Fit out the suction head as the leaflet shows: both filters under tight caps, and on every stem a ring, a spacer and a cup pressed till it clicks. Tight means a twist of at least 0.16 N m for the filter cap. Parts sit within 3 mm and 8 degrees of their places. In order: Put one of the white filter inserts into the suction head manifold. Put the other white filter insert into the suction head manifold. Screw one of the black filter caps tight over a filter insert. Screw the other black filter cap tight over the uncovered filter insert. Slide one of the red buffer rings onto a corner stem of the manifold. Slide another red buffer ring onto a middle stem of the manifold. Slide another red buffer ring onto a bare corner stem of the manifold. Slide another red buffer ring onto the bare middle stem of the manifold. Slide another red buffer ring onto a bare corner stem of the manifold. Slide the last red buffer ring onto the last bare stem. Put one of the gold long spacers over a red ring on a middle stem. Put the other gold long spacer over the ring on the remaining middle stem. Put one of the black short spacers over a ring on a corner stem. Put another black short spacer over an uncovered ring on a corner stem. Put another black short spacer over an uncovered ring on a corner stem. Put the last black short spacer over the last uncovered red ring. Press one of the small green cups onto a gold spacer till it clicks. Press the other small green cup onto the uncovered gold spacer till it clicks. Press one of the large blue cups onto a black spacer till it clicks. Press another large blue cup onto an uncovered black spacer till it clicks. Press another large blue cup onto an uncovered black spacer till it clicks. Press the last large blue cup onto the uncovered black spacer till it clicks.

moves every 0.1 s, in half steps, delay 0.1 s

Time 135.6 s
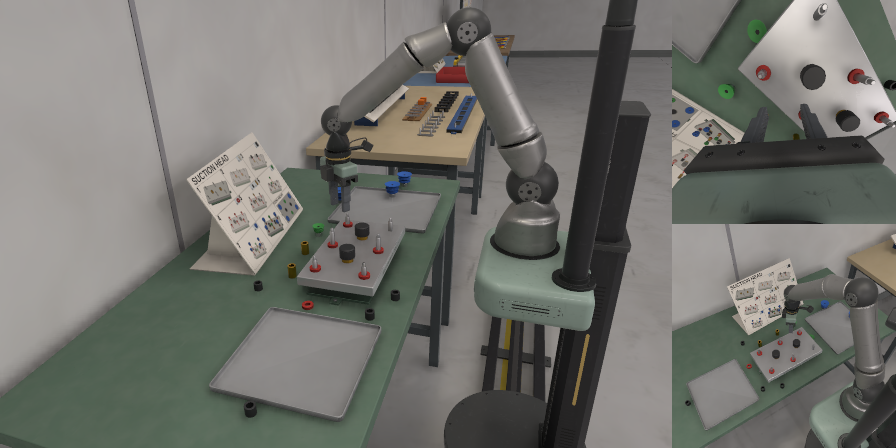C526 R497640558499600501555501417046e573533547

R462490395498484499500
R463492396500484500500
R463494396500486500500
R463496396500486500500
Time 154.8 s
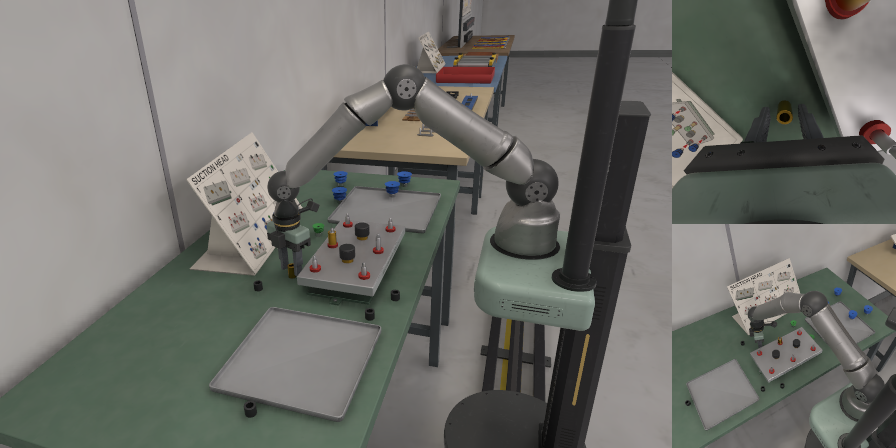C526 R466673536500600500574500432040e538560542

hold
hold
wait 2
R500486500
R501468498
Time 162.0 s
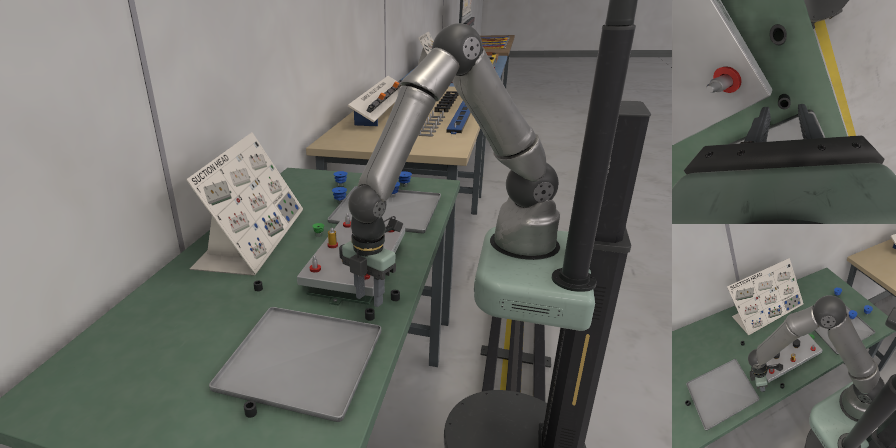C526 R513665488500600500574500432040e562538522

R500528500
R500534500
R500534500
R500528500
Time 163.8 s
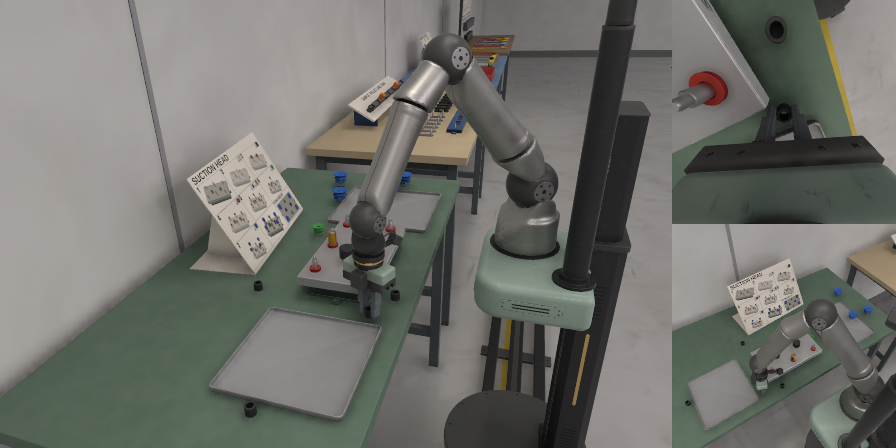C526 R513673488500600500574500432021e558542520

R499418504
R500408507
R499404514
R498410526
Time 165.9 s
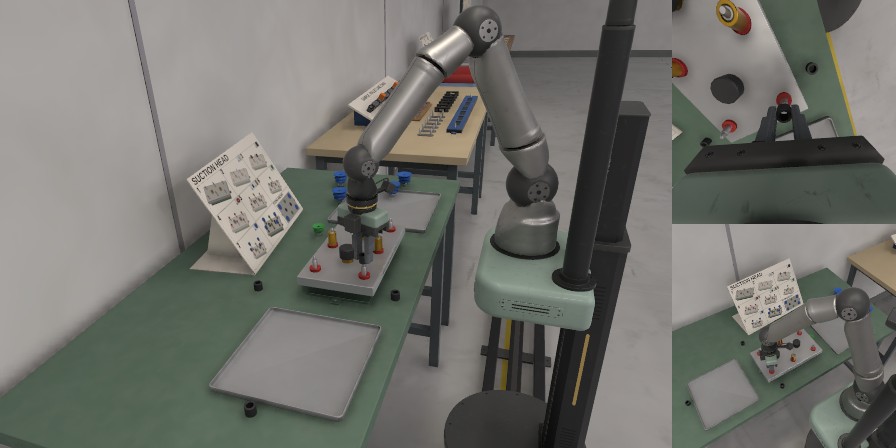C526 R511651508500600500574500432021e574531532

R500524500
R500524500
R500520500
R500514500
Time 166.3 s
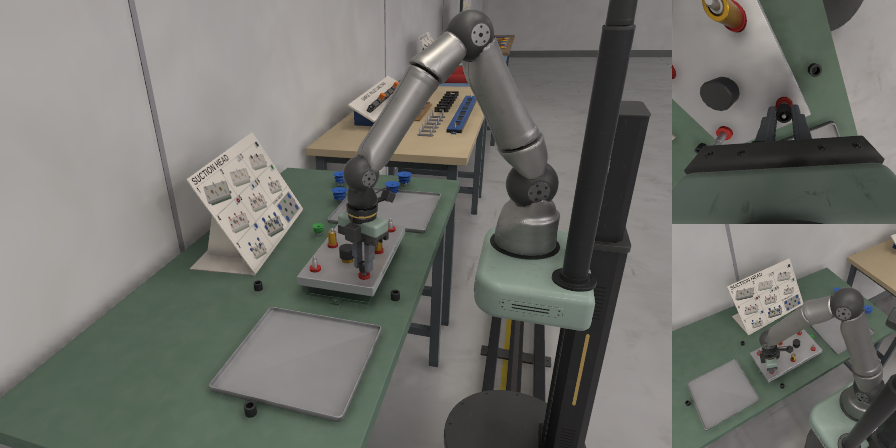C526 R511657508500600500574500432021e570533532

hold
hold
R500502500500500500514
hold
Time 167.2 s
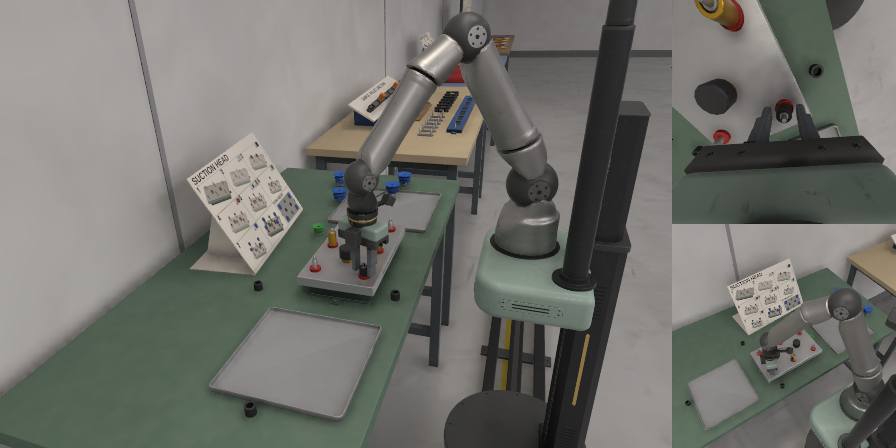C526 R511657508500600500574500432035e570533532

R490448503
R475434506
R442450513
R410478522
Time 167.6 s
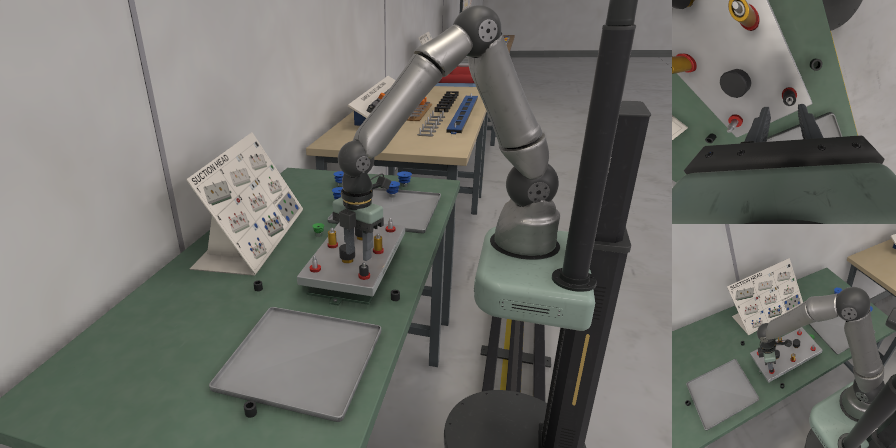C526 R507646509499600500574501433040e574531532

R394500527
R394510527
R393516524
R393518524
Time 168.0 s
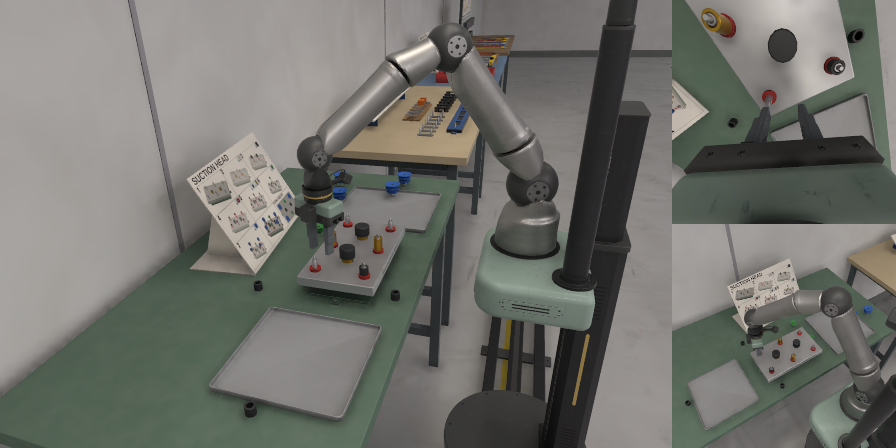C526 R484646514500600500574500432040e561539535

R395518525
R395520525
R396526524
R402534523
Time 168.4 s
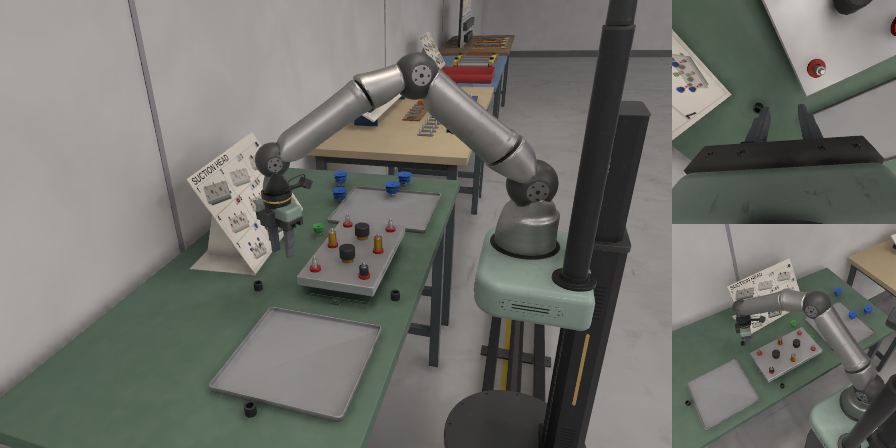C526 R461650519500600500574500432040e544553536

R421550518
R445562513
R472552507
R490532503
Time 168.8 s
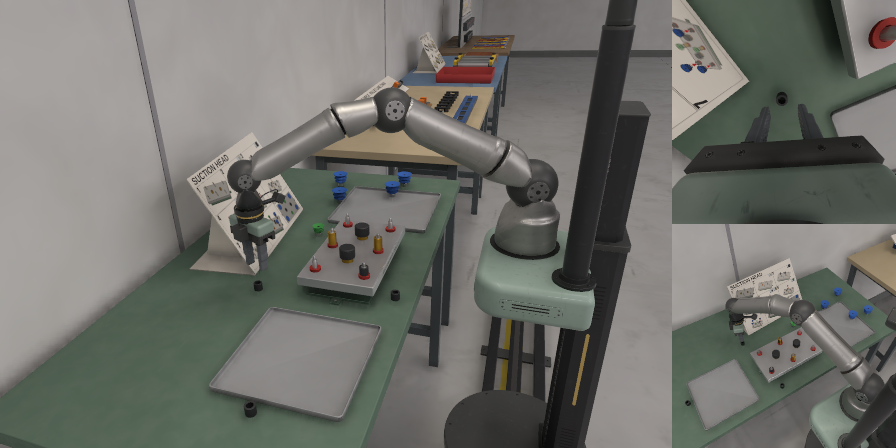C526 R446661523501600500574500432040e530571536

R498516499
R500510500
R500504500
hold
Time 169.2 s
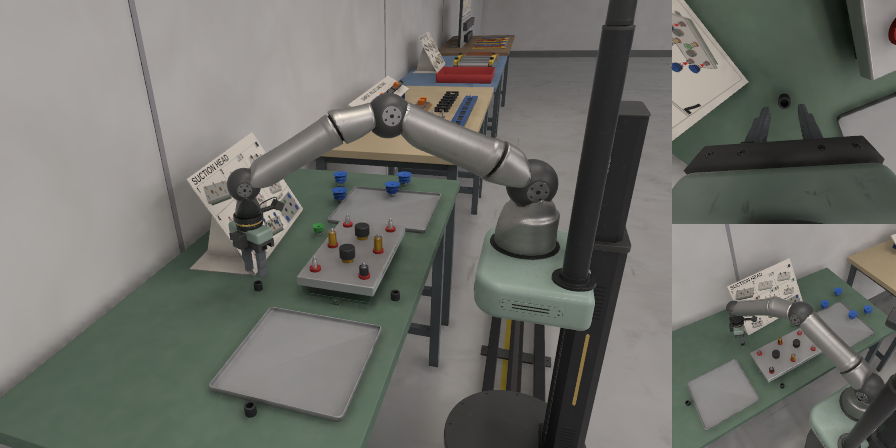C526 R445665523500600500574500432040e529574536

hold
R501508498
R501518498
R500528500
R500534500
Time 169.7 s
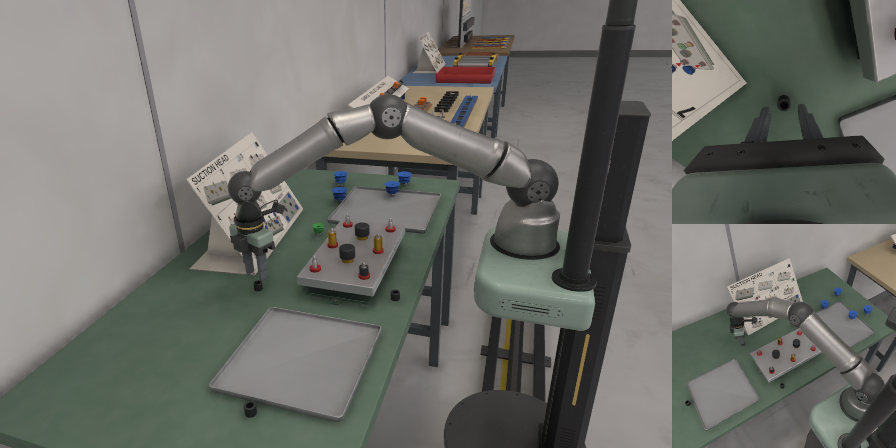C526 R445667523500600500574500432040e528575536

R500534500
R500530500
R500520500
R500510500
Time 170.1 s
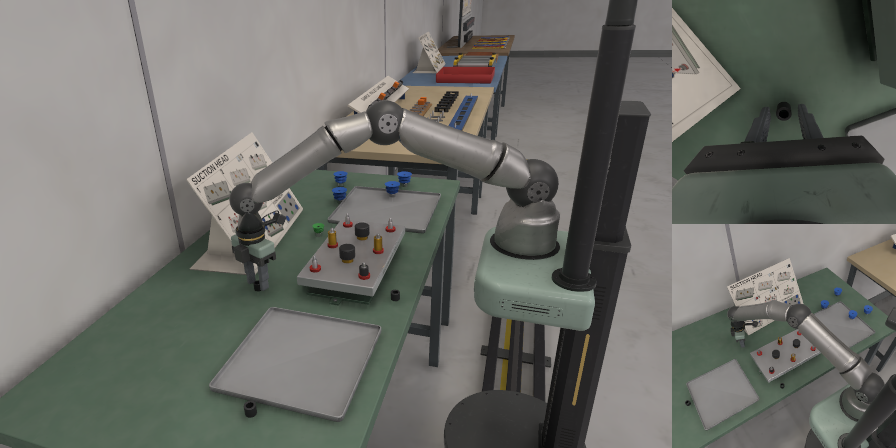C526 R445674523500600500574500432040e527578536

R500504500
hold
R500500500500500500460
R500500500
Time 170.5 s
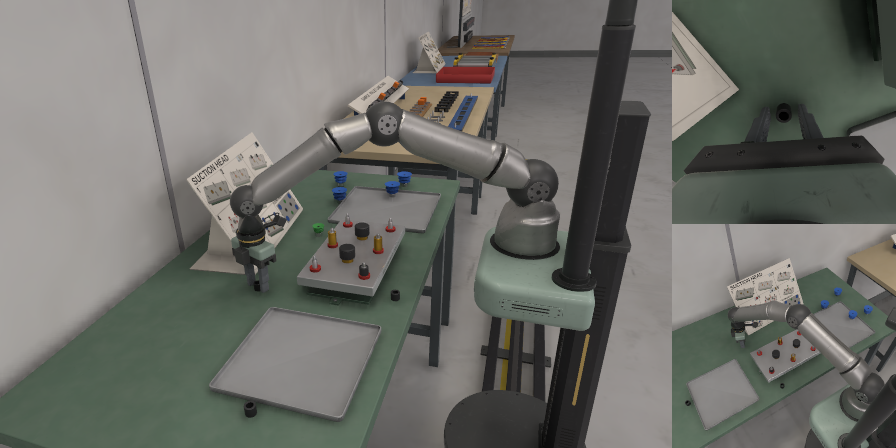C526 R445675523500600500574500432034e526579536

hold
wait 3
R500490500
R503476500
R514458498
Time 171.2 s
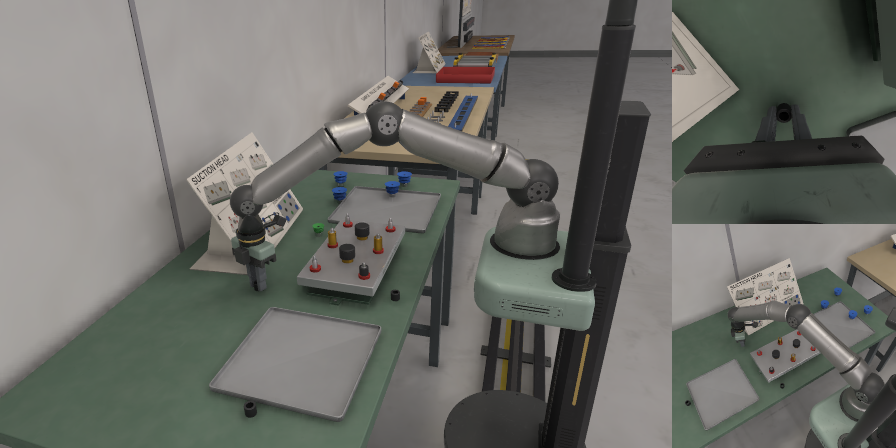C526 R445674523500600500574500432020e527577536

R531444496
R550436493
R567434491
R576438490
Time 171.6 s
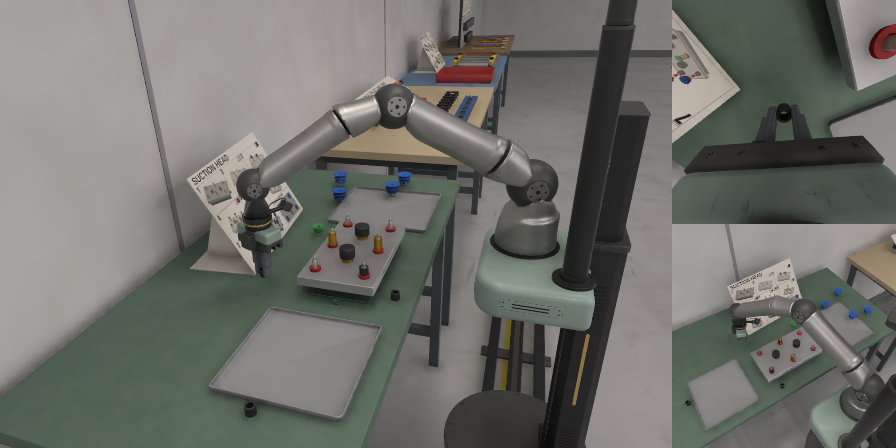C526 R454661522499600500574501432020e536562537

R579442490
R579444490
R580446491
R576456490
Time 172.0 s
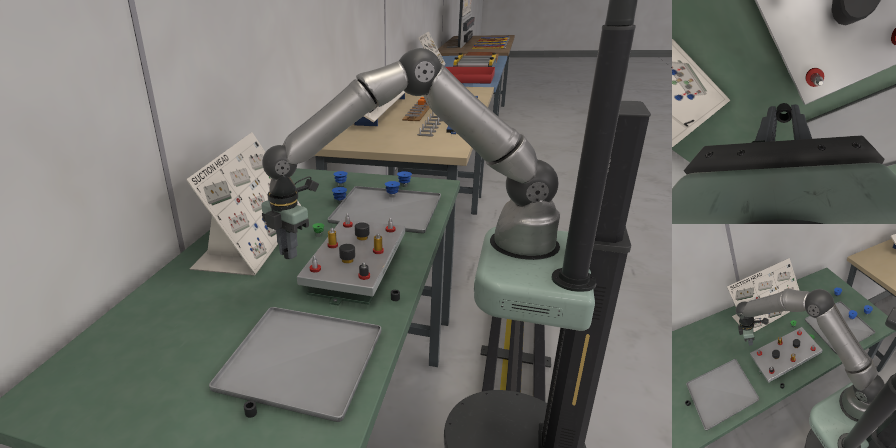C526 R469650520499600500574501432020e548549537

R564472491
R538492494
R512510497
R500514500
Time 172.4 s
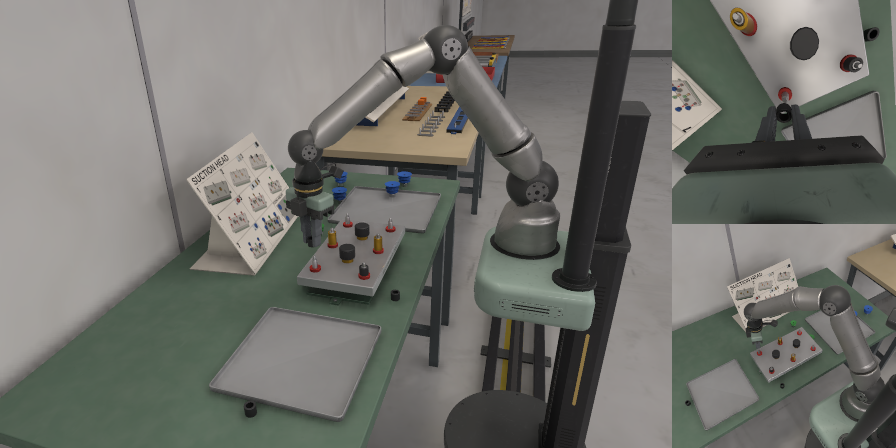C526 R482644518499600500574501432020e559540537

R499508502
R500502500
hold
hold
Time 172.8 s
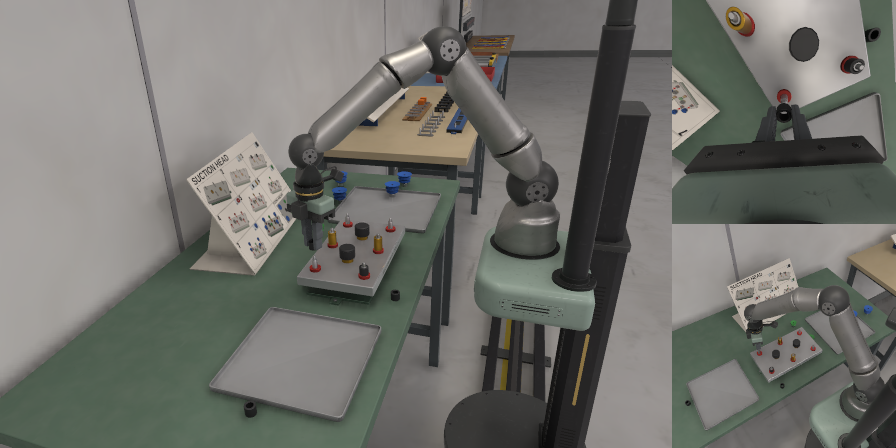C526 R482646518500600500574500432020e558541537

hold
R500508500
R500518500
R497528500
R497532500
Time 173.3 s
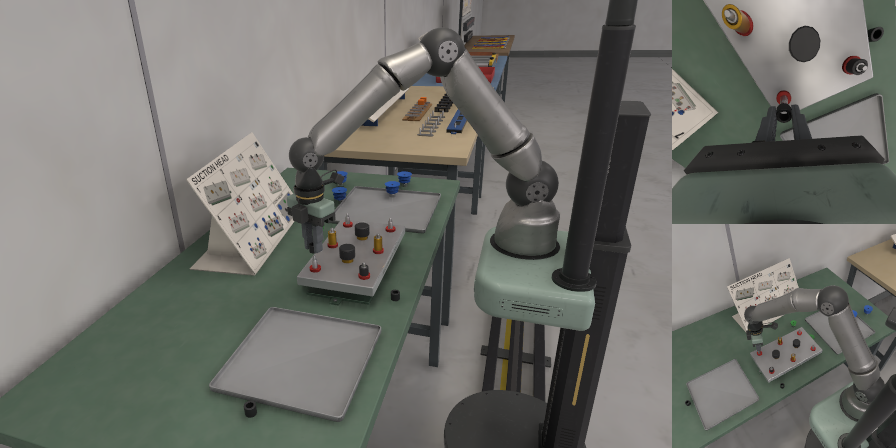C526 R482648518500600500574500432020e557541537

R500530500
R500524500
R502522501
R500526500
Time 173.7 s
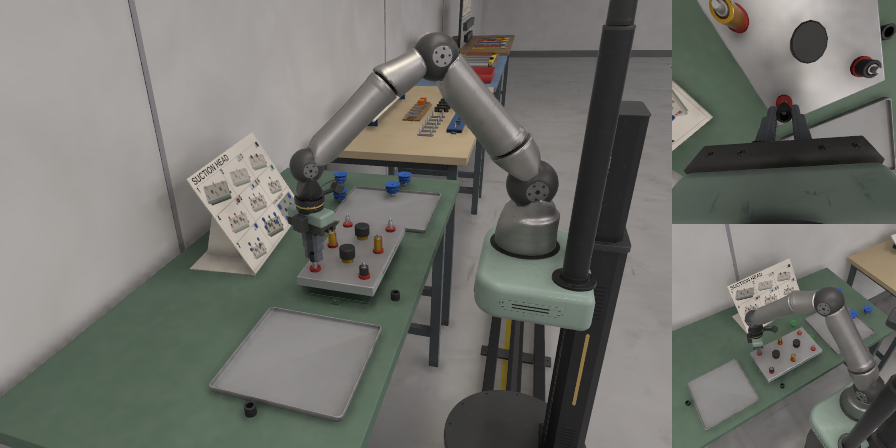C526 R482654518500600500574500432020e554544537

R500522500
R500514500
hold
hold
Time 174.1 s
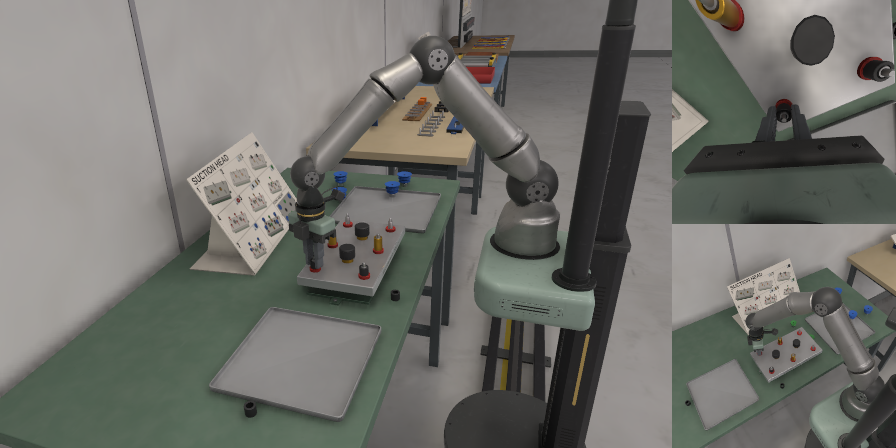C526 R482658518500600500574500432020e552545537

R500502500500500500514
hold
hold
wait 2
R500492500
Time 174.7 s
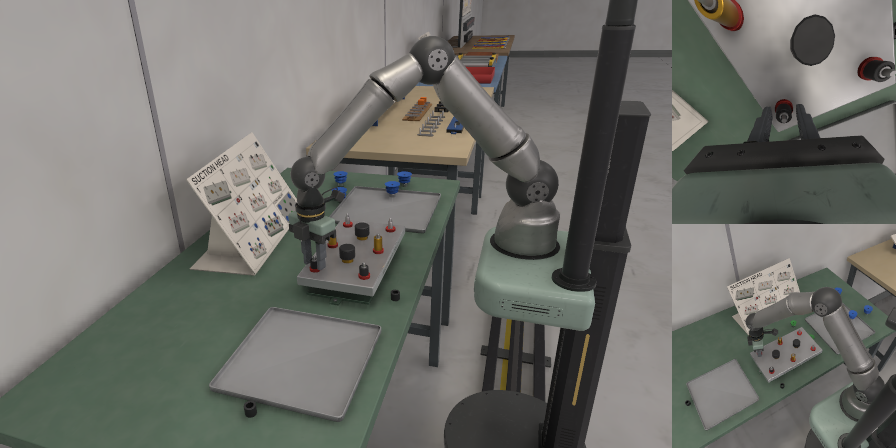C526 R482659518500600500574500432034e552545537

R500480500
R504460498500506500500
R512440497500514500506
R529434492500522500500
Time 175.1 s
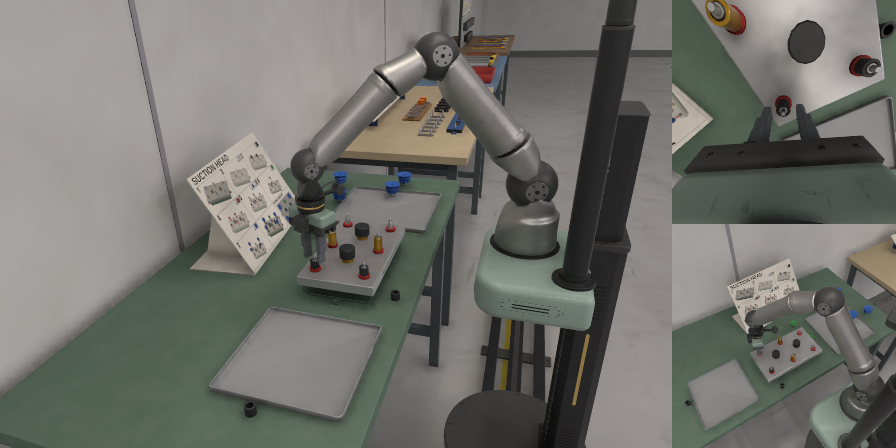C526 R483652518500600500571500430034e554543536

R550440488500530500500
R570456481500534500500
R587474476498534499500
R596490473498532499500
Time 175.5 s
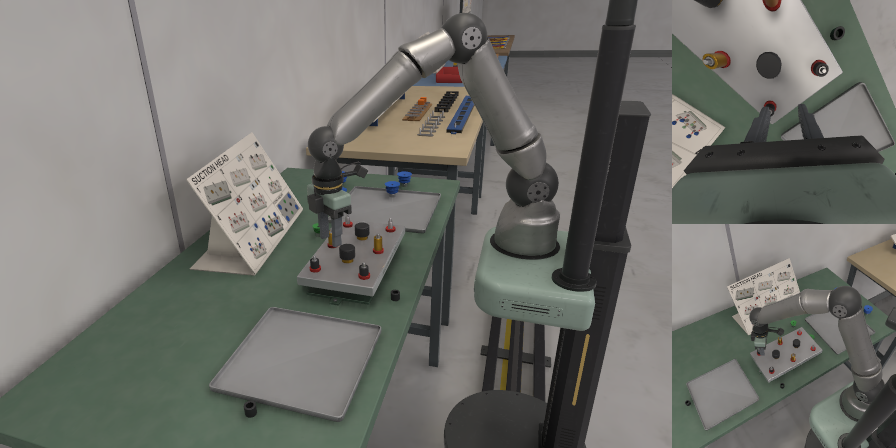C526 R498640514499600500551500414040e572532533

R599502473501532498500
R596514473501532498500
R591528474498532499500
R577546478498534499500
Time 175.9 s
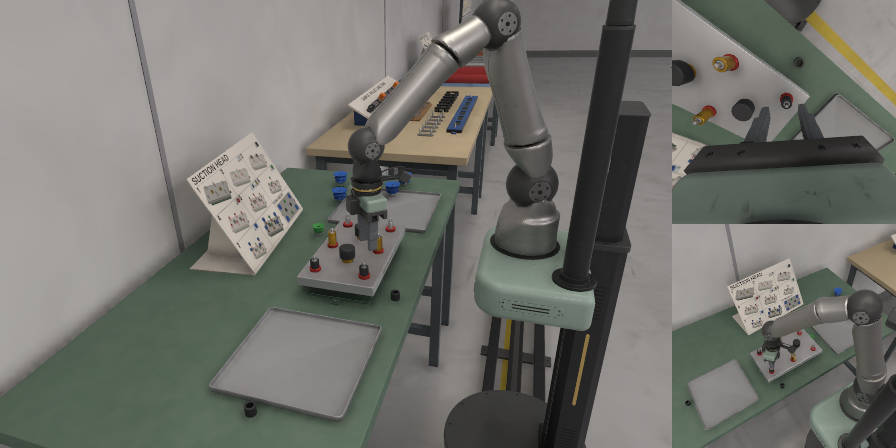C526 R519643508499600500528500404040e586527530

R561562483500536500500
R540572488500530500500
R523578493498520499500
R510566497500510497500
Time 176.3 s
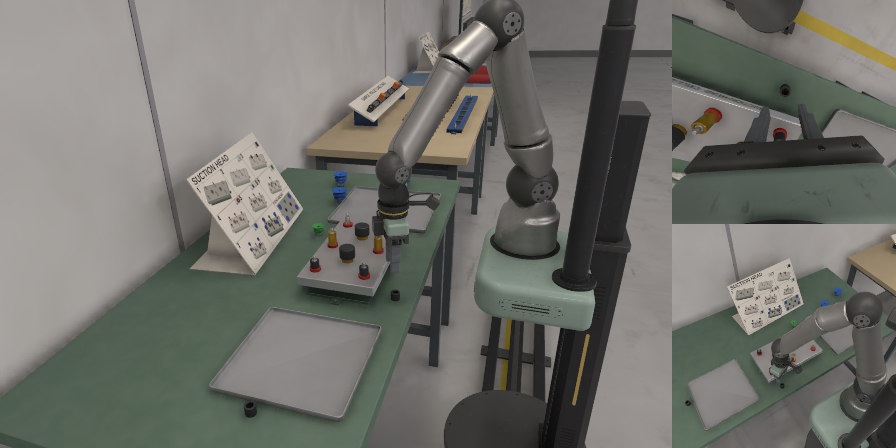C526 R529659505500600500506500400040e581529528

R503540500
R502520501
R499510502
R500504500
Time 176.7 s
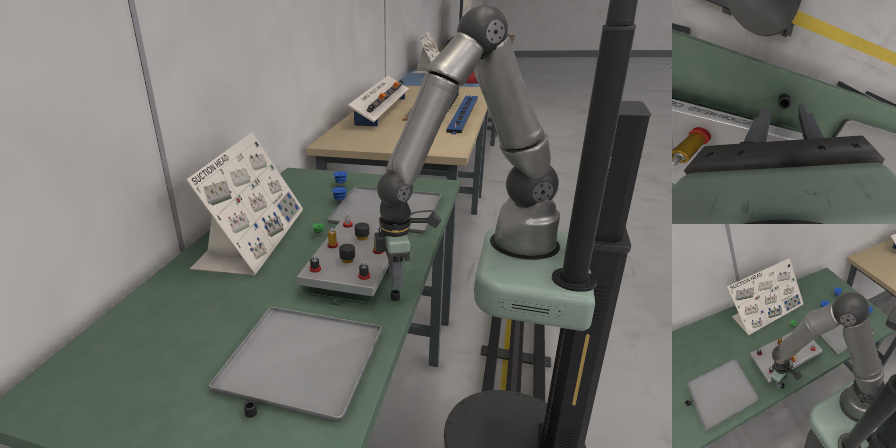C526 R529665506500600500505500400040e576531526

hold
R500500500
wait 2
R500504500
R500512500
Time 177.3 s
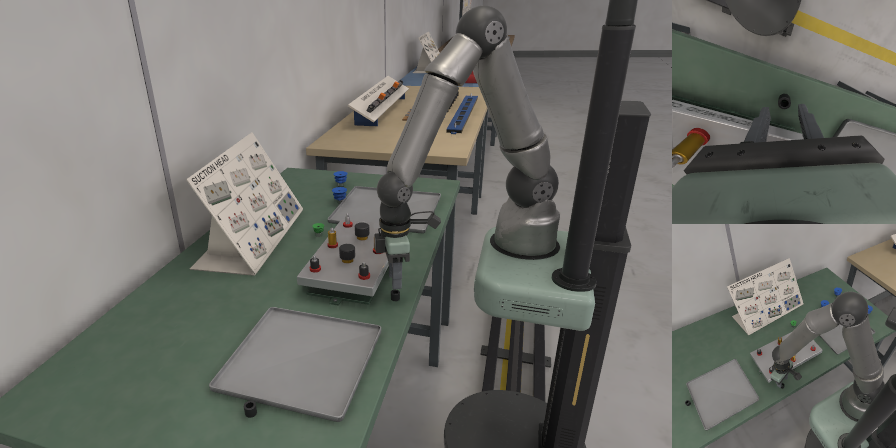C526 R529665505500600500505500400040e575531526

R500524500
R501534498499502502500
R501534498
R500530500500500500500
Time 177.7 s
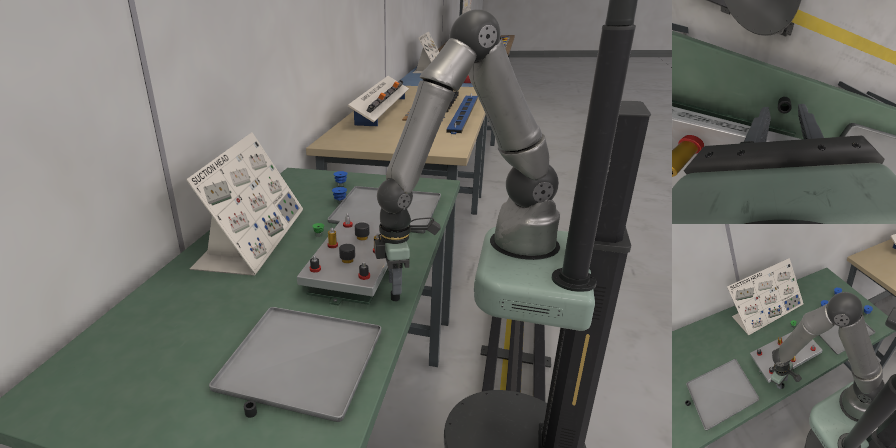C526 R529670505500600500504500400040e571533525

R500522500
R500516500
R500508500
hold
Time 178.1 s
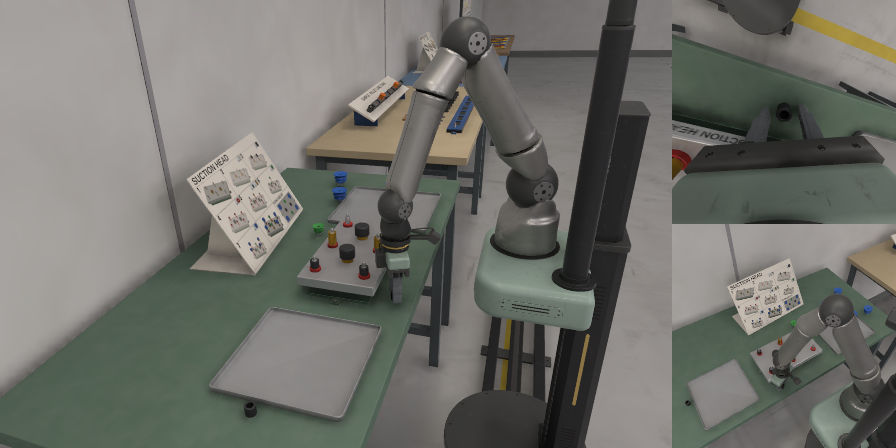C526 R529675505500600500504500400040e566536524

R500500500500500500460
hold
hold
hold
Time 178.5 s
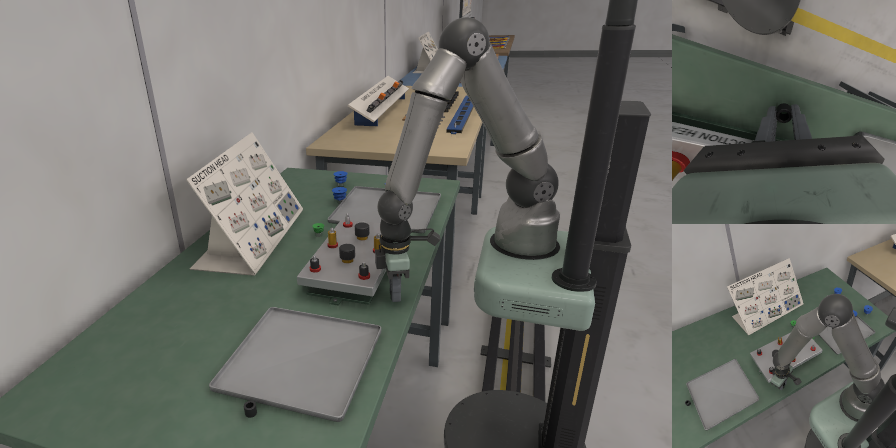C526 R529675505500600500504500400021e566536524

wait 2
R500488500
R500472500
R501448506
R500428513
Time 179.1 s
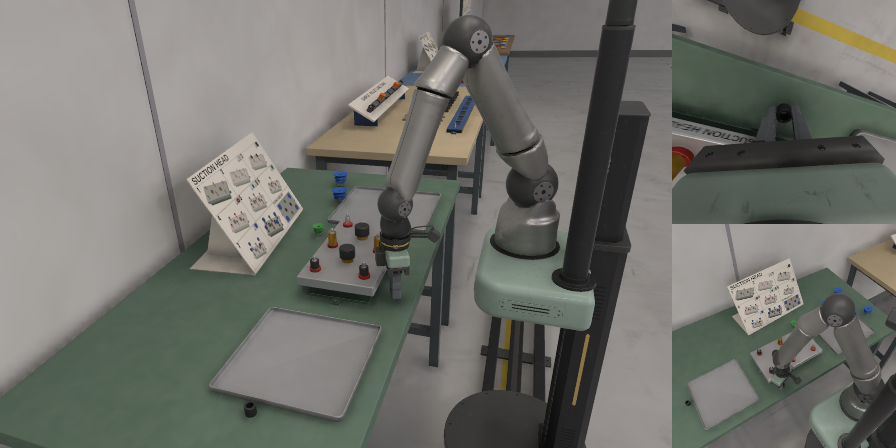C526 R529671505500600500505500400020e572533526

R503416530
R502416550
R504430571
R506446585
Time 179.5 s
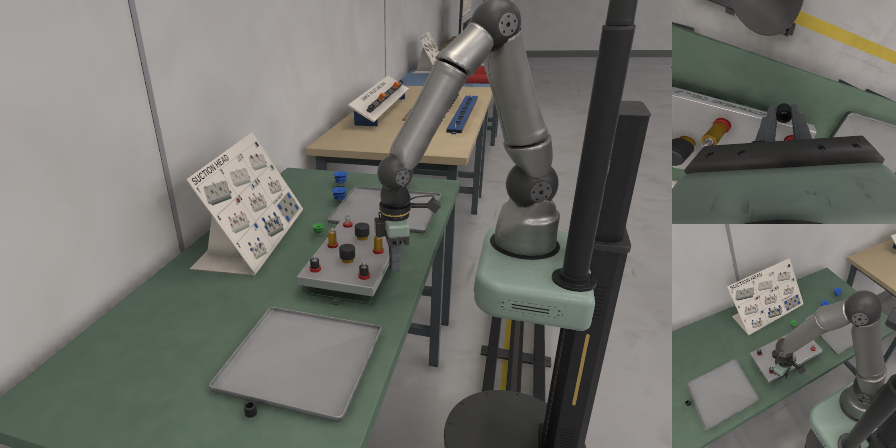C526 R529655512500600500504500400020e585527530

R505464595
R506478600
R507484603
R507484603
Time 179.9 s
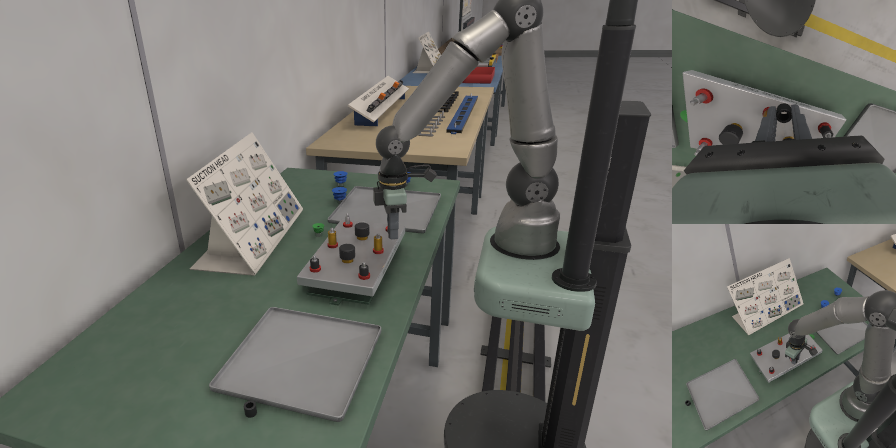C526 R531646535500600499505499400020e597524535

R507486603
R505488602
R504492596
R505500582
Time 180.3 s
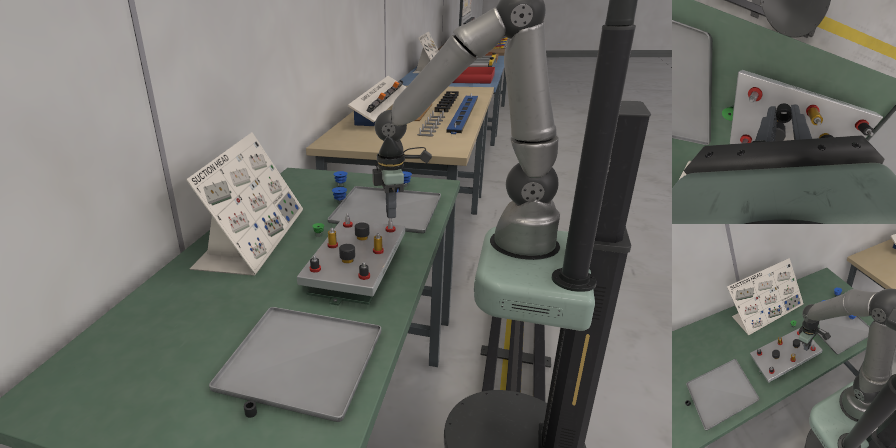C526 R532643558500600499504499400020e597524539

R504510548
R501518516
R499516502
hold
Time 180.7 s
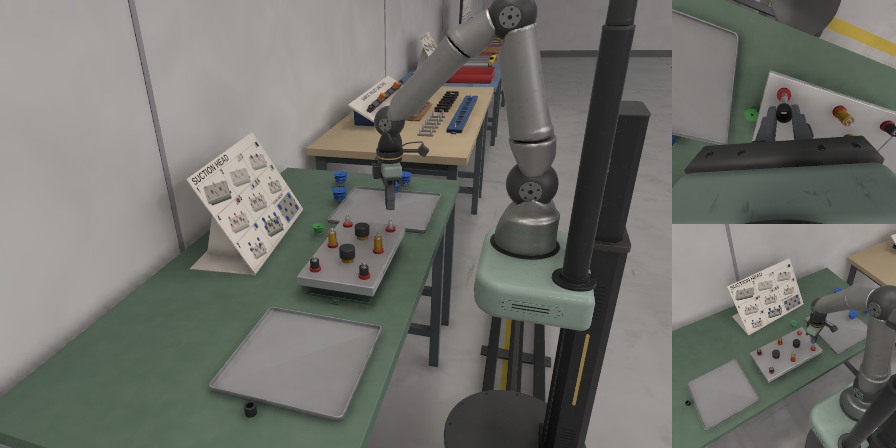C526 R532645566500600500504499400020e594525541

R500502500
hold
hold
hold
R501508498
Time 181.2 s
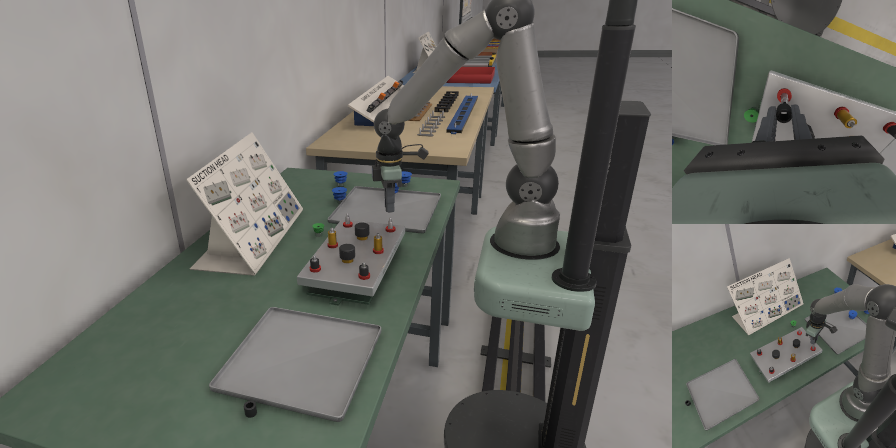C526 R532646567500600500504500400020e593525541

R501518498
R501528498
R501532498
R500528500
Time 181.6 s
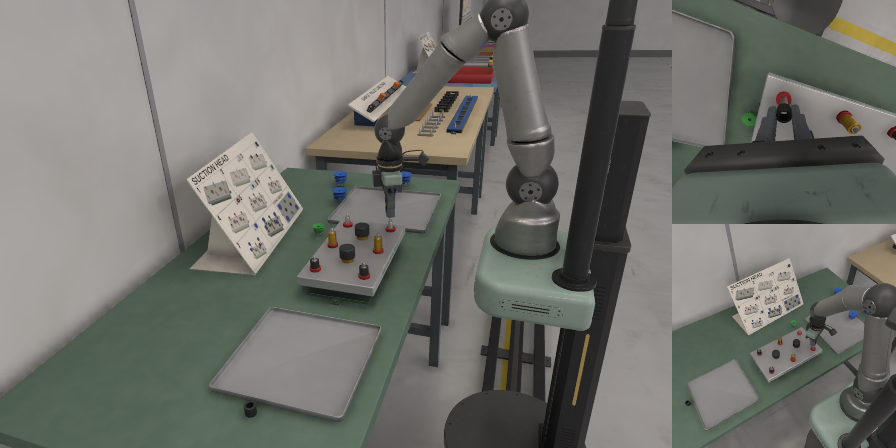C526 R533650566500600500504500400020e591526542

R500524500
R500524500
R500524500
R500520500
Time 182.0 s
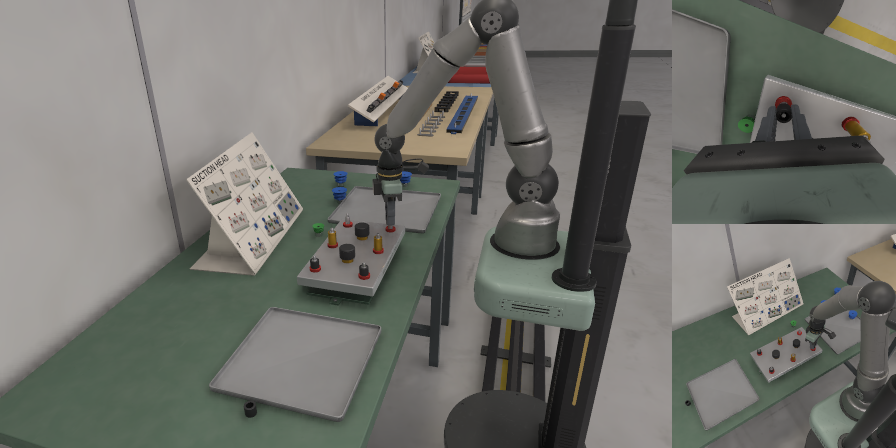C526 R533657566500600500504500400020e585528544

R500512500
R500506500
hold
hold
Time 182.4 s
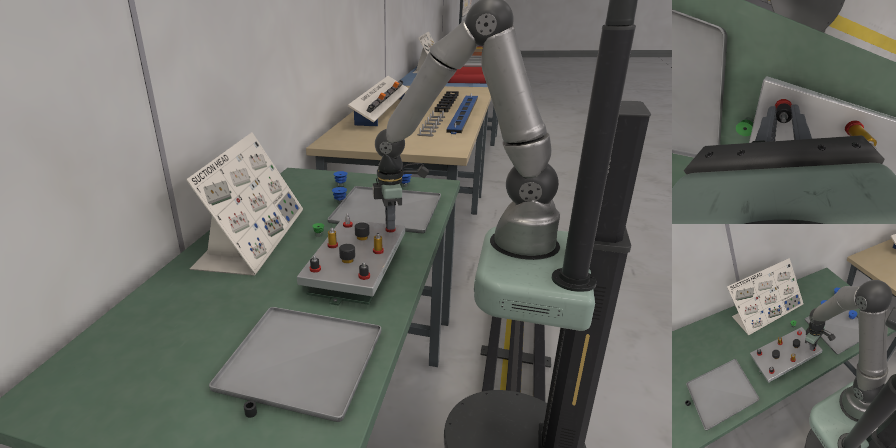C526 R533658566500600500504500400020e584528545

R500500500500500500515
R500500500500500500514
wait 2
R500498500
R500488500
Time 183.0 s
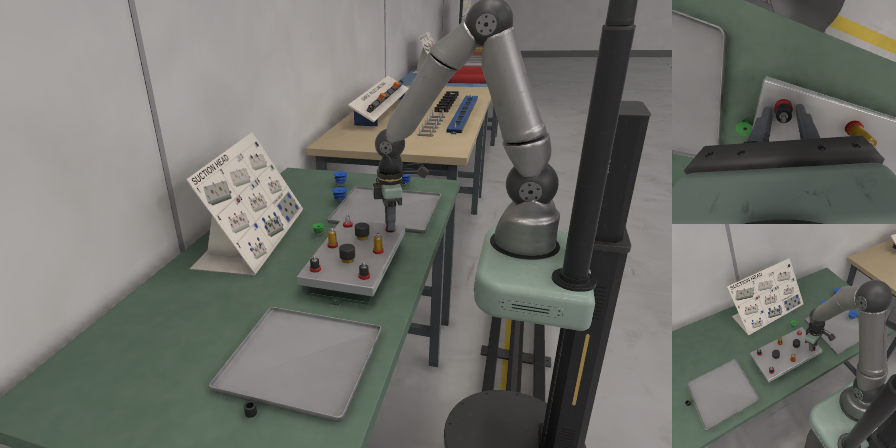C526 R533658566500600500504500400034e584528545

R500472500
R496446495499498502500
R492424484499494502506
R479420461498486503500
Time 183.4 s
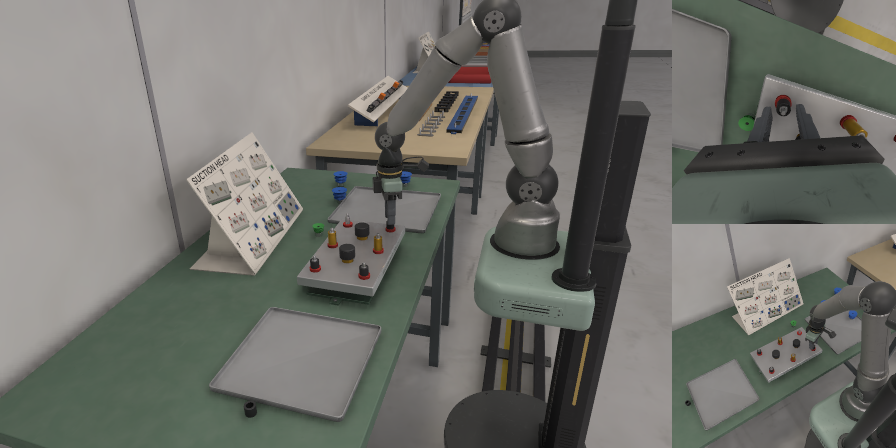C526 R532649565499600499506499400034e593525541

R465430438495478506500
R455458420494476508500
R449486408496476509500
R446506403495478506500
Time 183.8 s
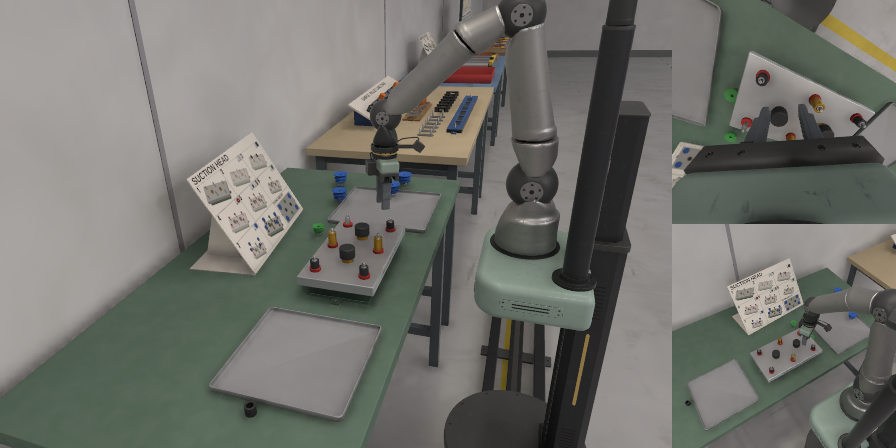C526 R526637553495600496519497402040e598524537

R447514404495480506500
R446516406495480506500
R447516404495480506500
R447518404494480508500
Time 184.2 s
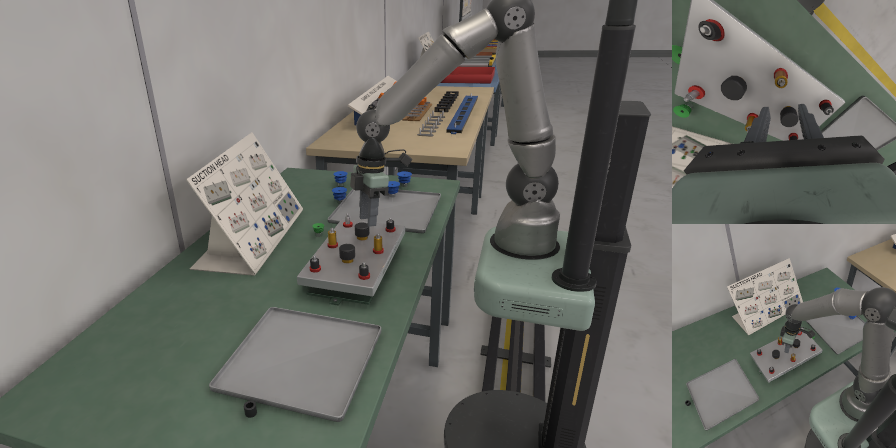C526 R514639532492599492535496406040e590526536

R447518404494482508500
R447516404497482508500
R447516404497480508500
R447516404495480506500
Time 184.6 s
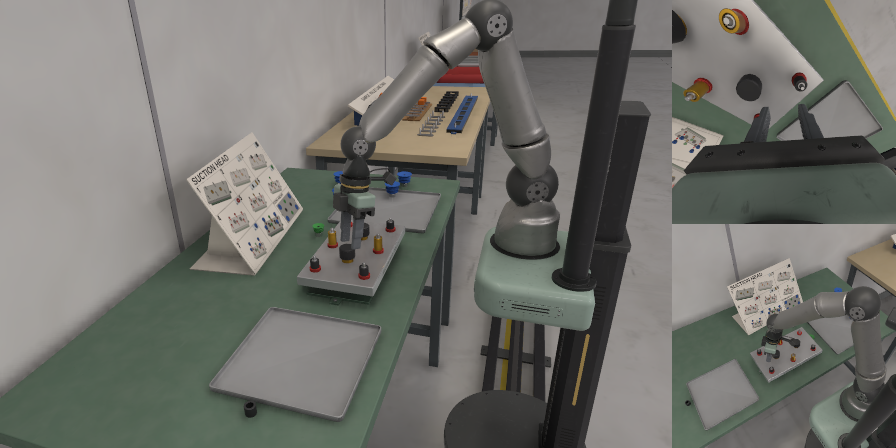C526 R502643511488599488548495413040e579529534

R447516404495480506500
R447516404494482508500
R447516404496482509500
R449516406497480508500
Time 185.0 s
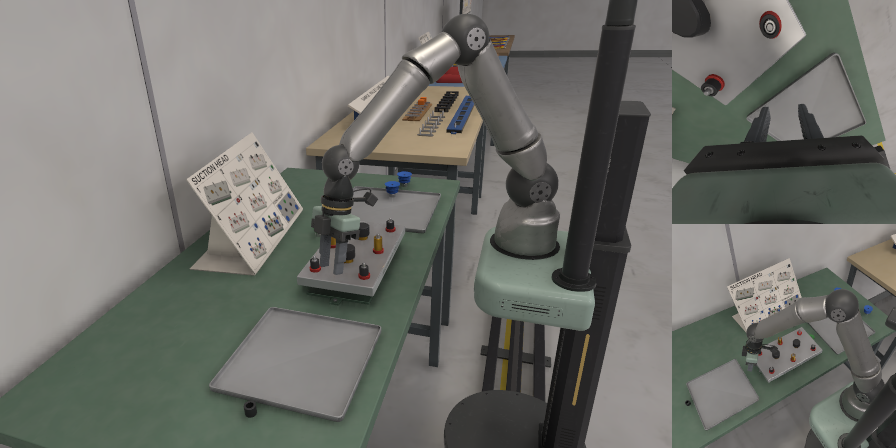C526 R491647489486597482561495421040e566536529

R449516406495480506500
R447516404494482508500e450544460
R447518404494482508500
R449516403497480508500
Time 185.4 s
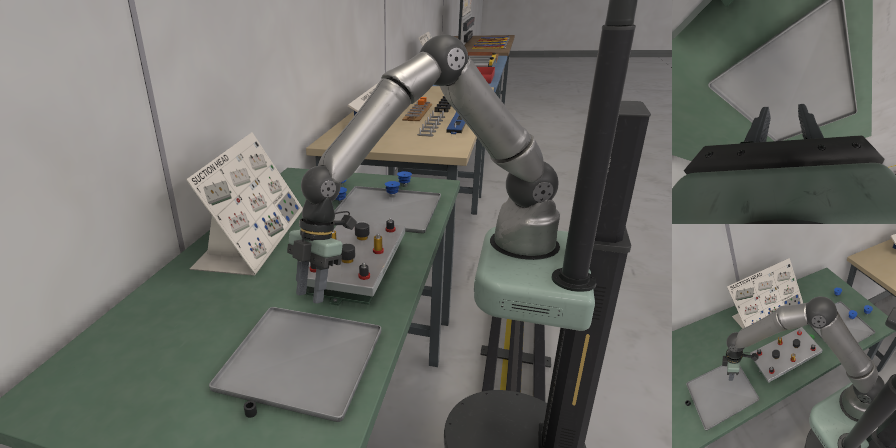C526 R478651465484596476574496432040e551547518

R446516406497480508500
R447516404495482506500
R449516406495482506500
R449518406495484506500
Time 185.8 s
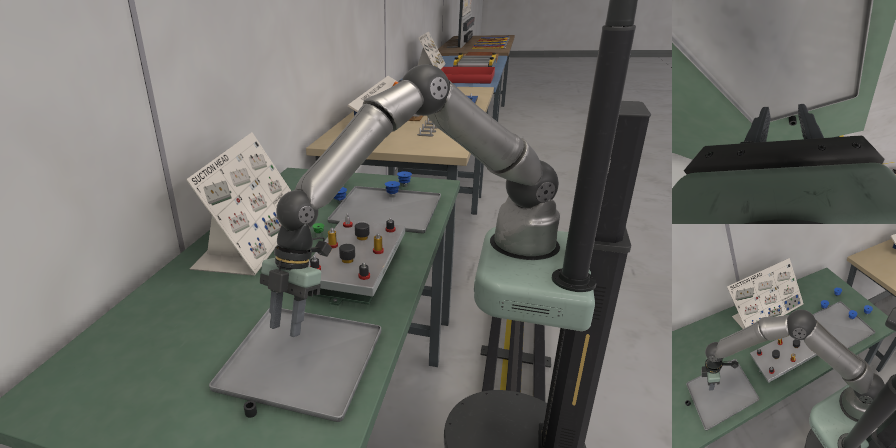C526 R467655444483594471583498444040e541562508

R448520407495488506500
R452522415498490506500
R460524427499492504500
R476526456498494503500
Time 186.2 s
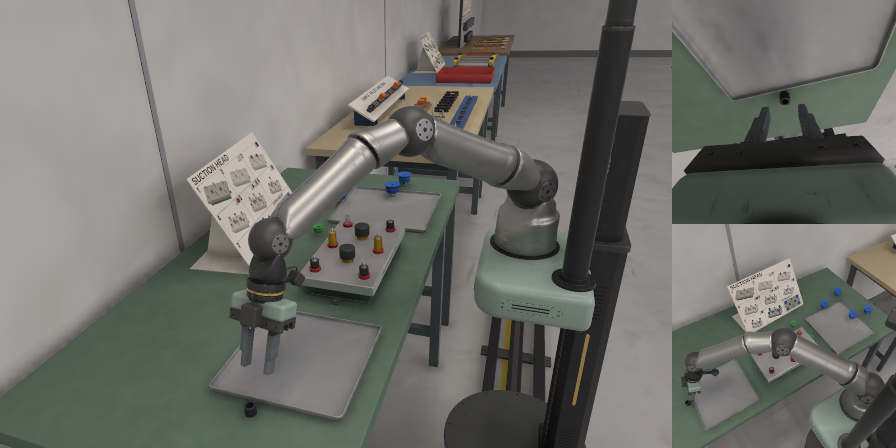C526 R457659426483593468588499452040e535576498

R489524484
R497514498
R498508499
hold
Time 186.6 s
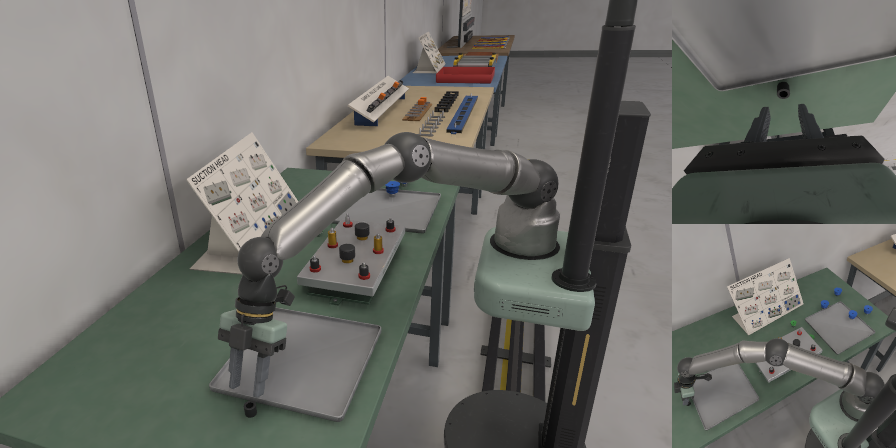C526 R454664420483593467589500454040e533585494

hold
hold
R500508500
R500518500
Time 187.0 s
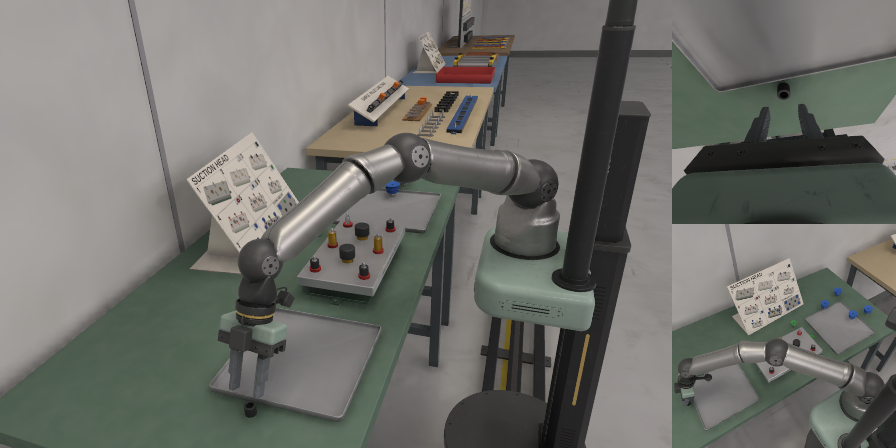C526 R454664420483593466589500454040e533585494

R500530500
R500534500
R500534500
R500528500
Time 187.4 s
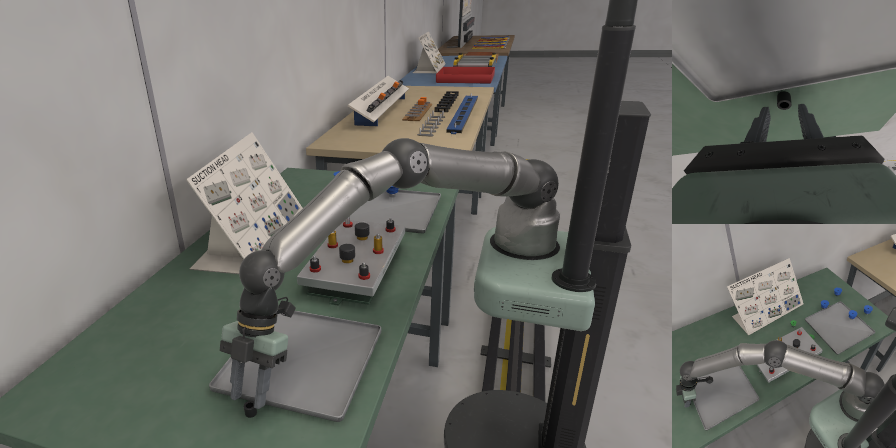C526 R454671420483593467589500454040e532589493

R500520500
R500512500
hold
hold
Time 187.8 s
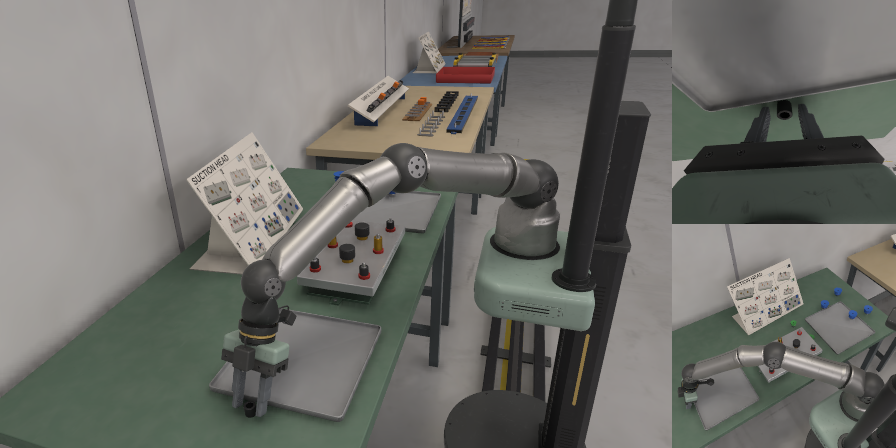C526 R454674420483593466589500454040e531590493

R500500500500500500460
hold
hold
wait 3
R500488500
